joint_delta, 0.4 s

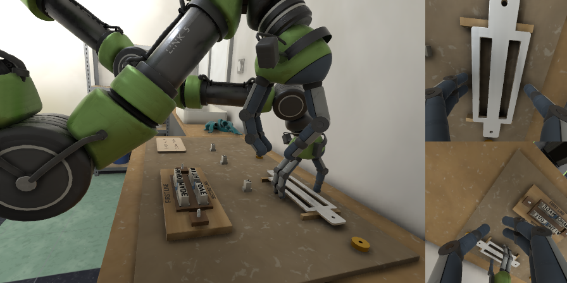R joints -7 23 119 -34 -112 -147, 550 -222 1000, 0 0 -100, -67 74 0, 21, tips 0 -19 145, 12 19 146, -12 18 146. L joints -26 49 41 -20 -54 -148, 742 -62 834, 0 0 -100, 100 0 0, 96, tips 0 57 145, 12 -56 146, -12 -56 146. Torso joints 569. Base. Camera 379 -472 1080, 28 92 -27, 96 -27 7

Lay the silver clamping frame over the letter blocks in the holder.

R500500500500500500501t500500500i500500500m500500500 L500502494499504503488t500492500i500509500m500509500 B500500500
